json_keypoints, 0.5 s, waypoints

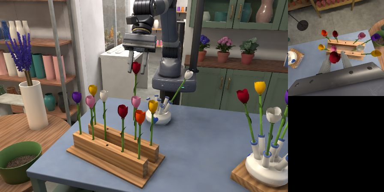R 730 -72 317, 52 -2 -86, 5 -100 5, 33. Base. Camera 1380 83 516, -90 -18 -41, -20 98 2
{"arm": {"points": [668.2, -70.4, 420.1, 728.7, -45.9, 316.0, 731.6, -98.9, 318.7]}, "base": [0.0, 0.0, 0.000]}

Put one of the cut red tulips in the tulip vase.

{"arm": {"points": [601.5, 41.4, 435.4, 621.3, 62.1, 315.9, 630.8, 10.4, 320.2]}, "base": [-0.2, 0.1, 0.000]}
